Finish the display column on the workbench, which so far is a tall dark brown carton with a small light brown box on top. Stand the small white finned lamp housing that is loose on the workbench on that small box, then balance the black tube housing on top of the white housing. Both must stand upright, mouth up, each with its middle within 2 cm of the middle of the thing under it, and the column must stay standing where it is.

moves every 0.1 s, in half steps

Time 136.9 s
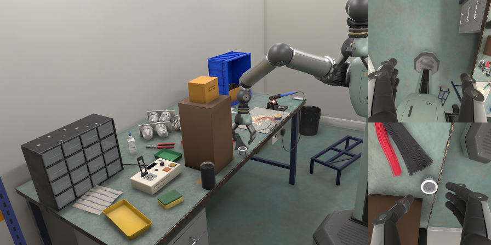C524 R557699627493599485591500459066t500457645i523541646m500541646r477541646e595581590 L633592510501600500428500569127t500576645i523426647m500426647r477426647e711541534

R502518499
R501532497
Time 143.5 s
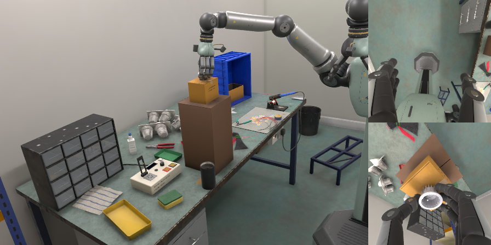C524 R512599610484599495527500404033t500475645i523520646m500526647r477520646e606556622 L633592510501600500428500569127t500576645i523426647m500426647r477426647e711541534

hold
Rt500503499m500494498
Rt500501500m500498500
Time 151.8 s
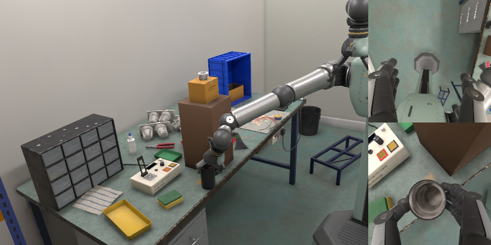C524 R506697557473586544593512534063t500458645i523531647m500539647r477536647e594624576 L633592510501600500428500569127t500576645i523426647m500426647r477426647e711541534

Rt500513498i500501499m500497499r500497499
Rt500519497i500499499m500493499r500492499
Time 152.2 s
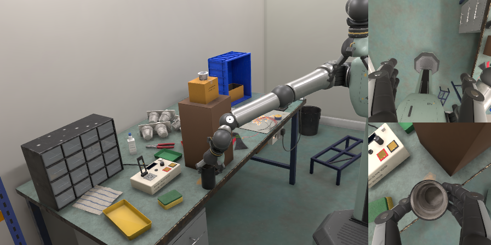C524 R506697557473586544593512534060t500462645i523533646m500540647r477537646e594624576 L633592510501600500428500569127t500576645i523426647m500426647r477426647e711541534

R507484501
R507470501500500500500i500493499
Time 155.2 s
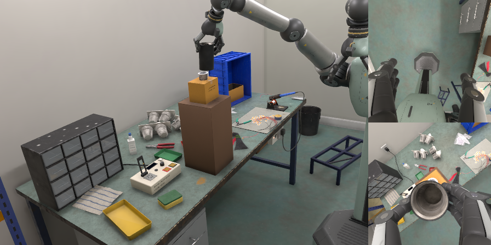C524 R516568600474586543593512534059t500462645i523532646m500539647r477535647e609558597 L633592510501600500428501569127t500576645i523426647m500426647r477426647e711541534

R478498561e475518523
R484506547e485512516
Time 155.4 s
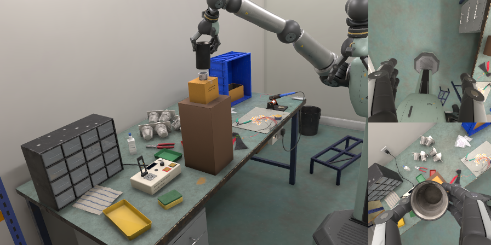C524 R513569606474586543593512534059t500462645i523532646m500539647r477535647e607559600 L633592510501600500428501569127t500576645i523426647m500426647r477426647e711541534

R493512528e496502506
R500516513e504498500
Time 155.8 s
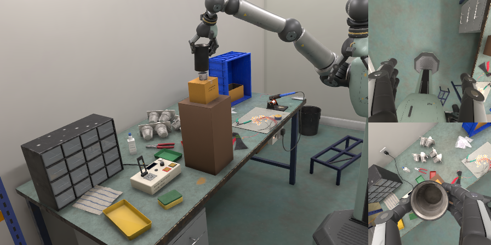C524 R512571609474586544593512534059t500462645i523532646m500539647r477535647e608558600 L633592510501600500428500569127t500576645i523426647m500426647r477426647e711541534

hold
hold
hold
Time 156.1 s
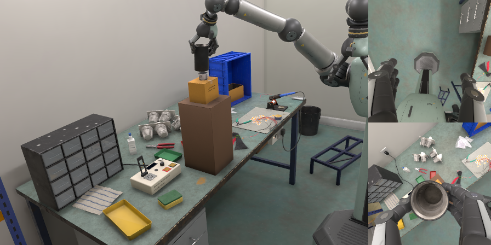C524 R512572609473586543593512534059t500462645i523532646m500539647r477535647e608558600 L633592510501600500428500569127t500576645i523426647m500426647r477426647e711541534

hold
R506498499
hold
R506498499
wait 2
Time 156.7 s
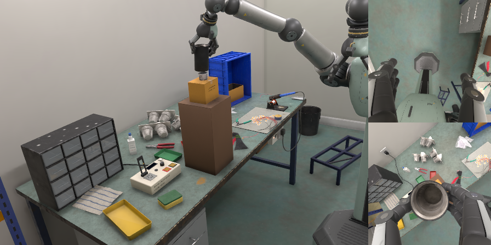C524 R512572609473586544593512534059t500462645i523532646m500539647r477535647e608558600 L633592510501600500428500569127t500576645i523426647m500426647r477426647e711541534

R506500499
R505504497498500496500
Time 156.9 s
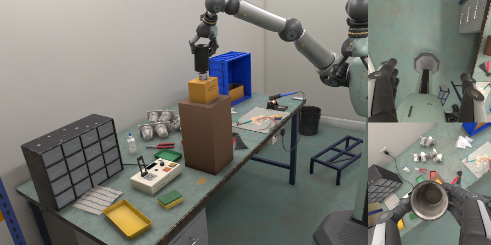C524 R512572609474586543593512534059t500462645i523532646m500539647r477535647e608558600 L633592510501600500428500569127t500576645i523426647m500426647r477426647e711541534

R504508498497500495500
R502510499497500493500
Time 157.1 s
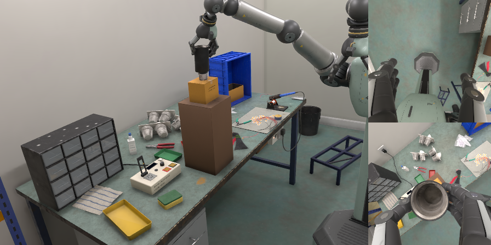C524 R512573609475587543594510533059t500462645i523532646m500539647r477535647e606559601 L633592510501600500428500569127t500576645i523426647m500426647r477426647e711541534

R504508498499500494500
R504506500498500496500
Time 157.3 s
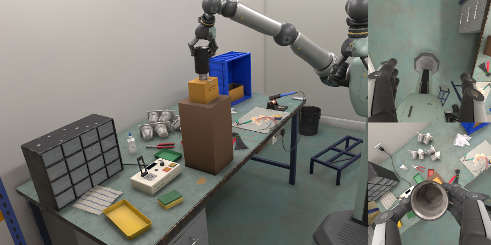C524 R511574608478588542594507533059t500462645i523532646m500539647r477535647e603562602 L633592510501600500428501569127t500576645i523426647m500426647r477426647e711541534

R506504499499500498500
R509502500
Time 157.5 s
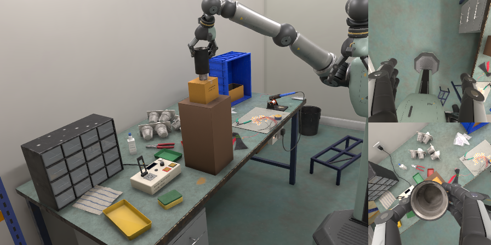C524 R511575608479588542594507533059t500462645i523532646m500539647r477535647e603563602 L633592510501600500428500569127t500576645i523426647m500426647r477426647e711541534

R509502500e502500490
R506504499e503500492
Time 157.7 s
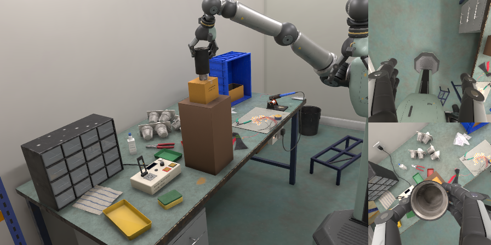C524 R511575608478588542594507533059t500462645i523532646m500539647r477535647e604562601 L633592510501600500428500569127t500576645i523426647m500426647r477426647e711541534

R506506499e500502496
R503498503e488512503
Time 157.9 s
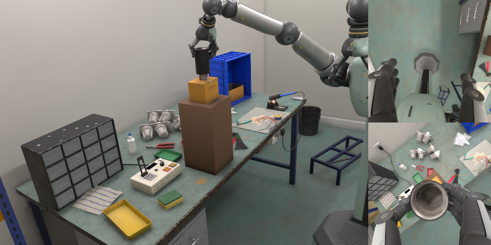C524 R512575608478588542594507533059t500462645i523532646m500539647r477535647e604561601 L633592510501600500428500569127t500576645i523426647m500426647r477426647e711541534

hold
hold
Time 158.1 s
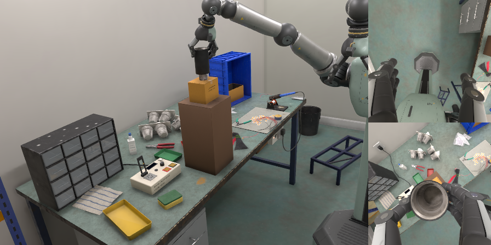C524 R511575608479588542594507533059t500462645i523532646m500539647r477535647e603562601 L633592510501600500428500569127t500576645i523426647m500426647r477426647e711541534

hold
hold
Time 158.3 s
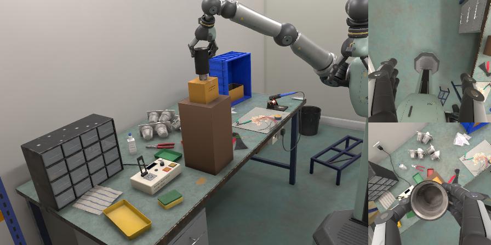C524 R511575608479588542594507533059t500462645i523532646m500539647r477535647e603562601 L633592510501600500428500569127t500576645i523426647m500426647r477426647e711541534

hold
Rt500508499i500497500m500495499r500495499
Rt500499500i500499500m500499500r500499500
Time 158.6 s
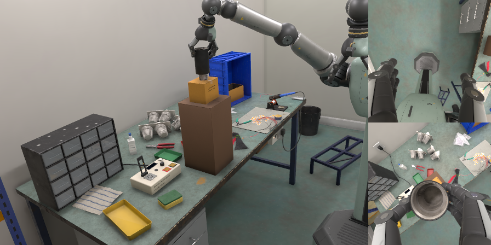C524 R511575608479588542594507533061t500461645i523532646m500540647r477536647e603562601 L633592510501600500428500569127t500576645i523426647m500426647r477426647e711541534

Ri500501500m500501500r500501500
hold
Rt500500499i500502500m500501500r500501500
Rt500499500m500502500r500502500
Rt500495500i500506500m500506500r500506500
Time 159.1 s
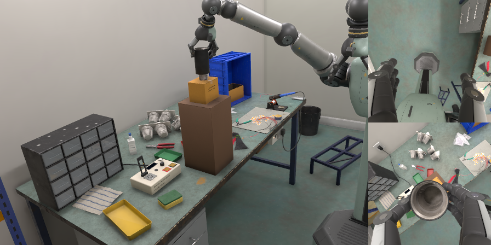C524 R511575608479588542594507533063t500460644i523534646m500541647r477537647e603562601 L633592510501600500428500569127t500576645i523426647m500426647r477426647e711541534

Rt500491500i500512500m500508500r500510500
Rt500493500m500506500r500508500
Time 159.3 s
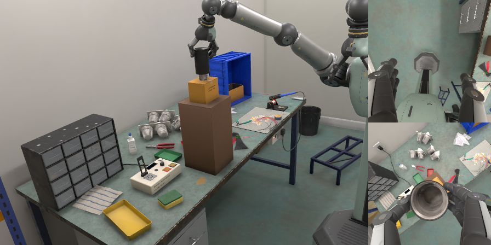C524 R511575608479588542594507533071t500456645i523538646m500545647r477541647e603562601 L633592510501600500428500569127t500576645i523426647m500426647r477426647e711541534

Rm500502500
Rt500499500m500499500
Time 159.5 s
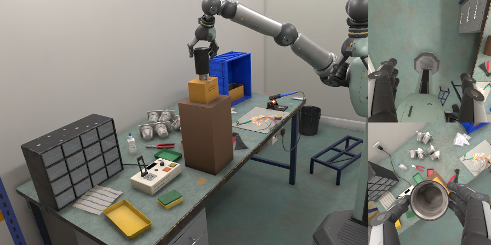C524 R511575608479588542594507533077t500453645i523545646m500548647r477546647e603562601 L633592510501600500428500569127t500576645i523426647m500426647r477426647e711541534

Rm500498500
R511496495t500497501i500504501m500501500r500503500
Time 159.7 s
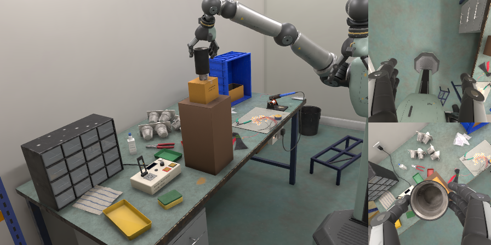C524 R511575608479588542594507533076t500453645i523546646m500547647r477546647e603562601 L633592510501600500428500569127t500576645i523426647m500426647r477426647e711541534

R516490488t500493501i500507501m500505500r500507500
R527480477t500490500i500510500m500509500r500510500
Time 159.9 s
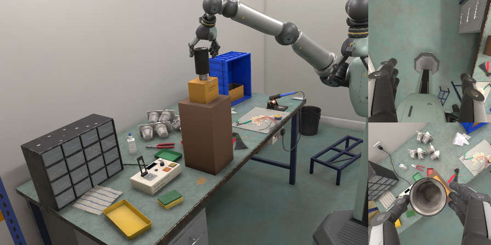C524 R513574607479588542594507533083t500449645i523550647m500550647r477550647e605561600 L633592510501600500428500569127t500576645i523426647m500426647r477426647e711541534

R537470465
R546458461
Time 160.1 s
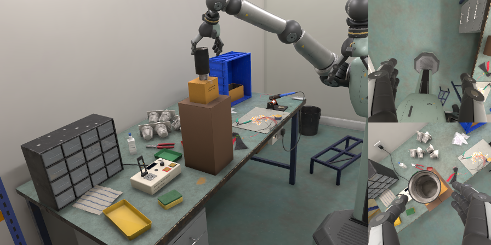C524 R516570602478588542594507533092t500444645i523555647m500555647r477555647e607559598 L633592510501600500428500569127t500576645i523426647m500426647r477426647e711541534

R553450467t500497500
R560446483
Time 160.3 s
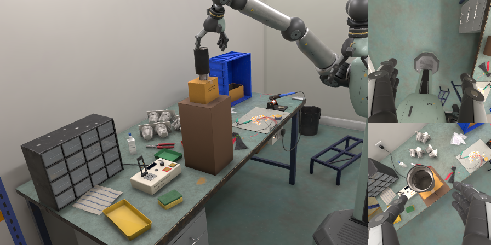C524 R522565599478588542594507534094t500443645i523556647m500555647r477556647e610557597 L633592510501600500428500569127t500576645i523426647m500426647r477426647e711541534

R568444504
R573448530m500501500
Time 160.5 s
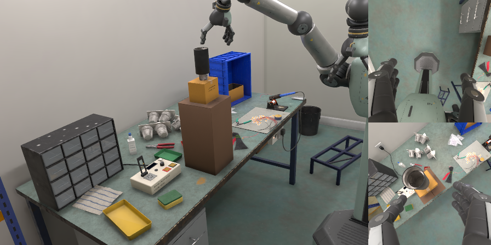C524 R529559600478588542594507533095t500442645i523556647m500555647r477556647e617551596 L633592510501600500428500569127t500576645i523426647m500426647r477426647e711541534

R573456552
R564468563
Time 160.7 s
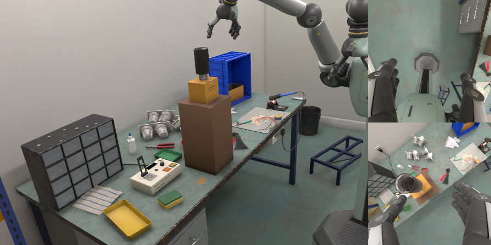C524 R537555607478588542594507533096t500442645i523556647m500556647r477556647e626545596 L633592510501600500428500569127t500576645i523426647m500426647r477426647e711541534

R551480562499500498500
R538490553
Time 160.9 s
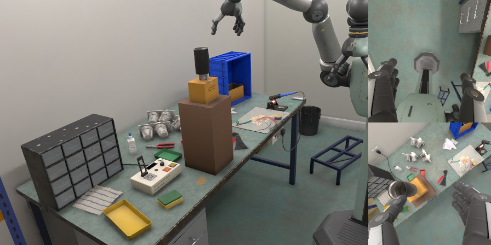C524 R541553612479588541594507533096t500442645i523556647m500556647r477556647e633541598 L634592510501600500428500569127t500576645i523426647m500426647r477426647e711541534

R526494537
R516496519
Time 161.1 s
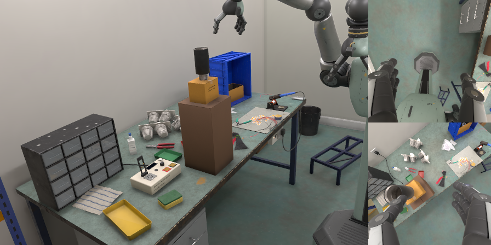C524 R543553617479589541594507533096t500442645i523556647m500556647r477556647e636539598 L633592510501600500428500569127t500576645i523426647m500426647r477426647e711541534

R510496507
hold
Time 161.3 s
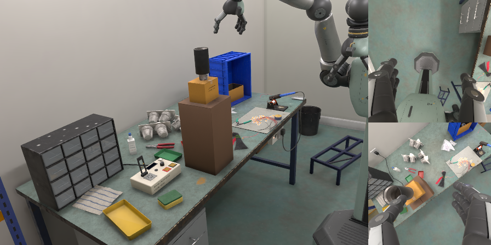C524 R544553617479589541594507533096t500442645i523556647m500556647r477556647e637539599 L633592510501600500428500569127t500576645i523426647m500426647r477426647e711541534

hold
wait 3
R503498501
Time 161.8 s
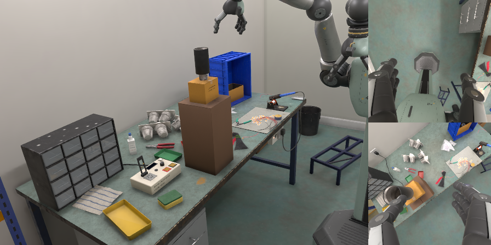C524 R544553617479589542594507533096t500442645i523556647m500556647r477556647e637539598 L633592510501600500428500569127t500576645i523426647m500426647r477426647e711541534

hold
hold
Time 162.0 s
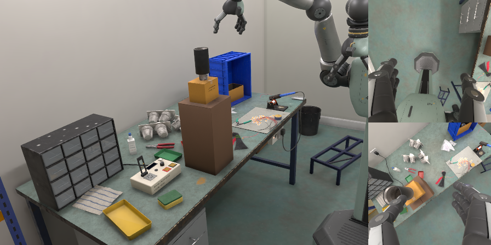C524 R543553618479589542594507533096t500442645i523556647m500556647r477556647e636539599 L633592510501600500428500569127t500576645i523426647m500426647r477426647e711541534

hold
hold
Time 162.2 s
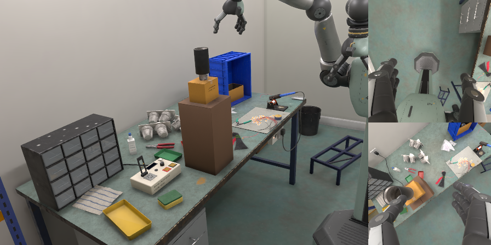C524 R543553618479589542594507533096t500442645i523556647m500556647r477556647e636539599 L633592510501600500428500569127t500576645i523426647m500426647r477426647e711541534

hold
hold
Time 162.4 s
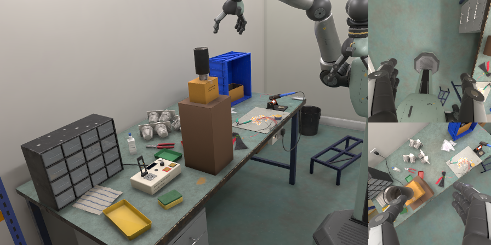C524 R543553618479589542594507533096t500442645i523556647m500556647r477556647e636539599 L633592510501600500428500569127t500576645i523426647m500426647r477426647e711541534

hold
hold
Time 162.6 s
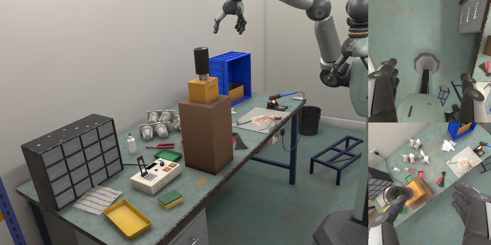C524 R543553618479589542594507533096t500442645i523556647m500556647r477556647e636539599 L633592510501600500428500569127t500576645i523426647m500426647r477426647e711541534

done
